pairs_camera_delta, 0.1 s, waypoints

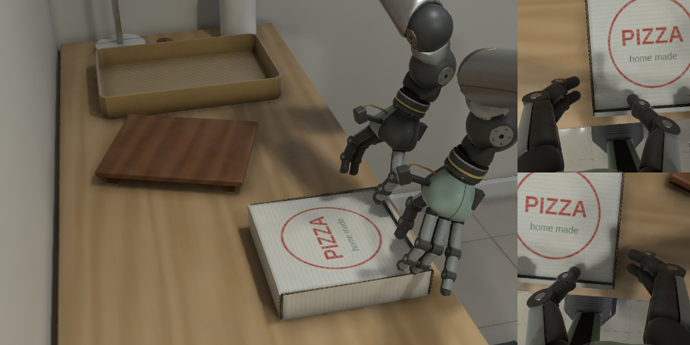R 196 14 1232, -40 82 40, -37 -55 75, 70, tips 0 -45 145, 23 43 146, 0 43 147, -23 102 129. L 238 118 1073, -41 79 45, -8 -52 85, 70, tips 0 45 145, 23 -43 147, 0 -43 147, -23 -103 129. Base. Camera 791, -1 -83 -56

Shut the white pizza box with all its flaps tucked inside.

R: position x=+0 y=-5 z=-4 grip=+1 thumb thumb_x=+0 thumb_y=+0 thumb_z=+0 index index_x=+0 index_y=+0 index_z=+0 middle middle_x=+0 middle_y=+0 middle_z=+0 ring ring_x=+0 ring_y=+0 ring_z=+0 | L: position x=+0 y=-6 z=-4 rotation rx=+0.0 ry=+0.0 rz=-0.1 grip=-1 thumb thumb_x=+0 thumb_y=-1 thumb_z=+0 index index_x=+0 index_y=+0 index_z=+0 middle middle_x=+0 middle_y=+0 middle_z=+0 ring ring_x=+0 ring_y=+0 ring_z=+0 | base forward=+0 left=+0 turn_left=+0.0
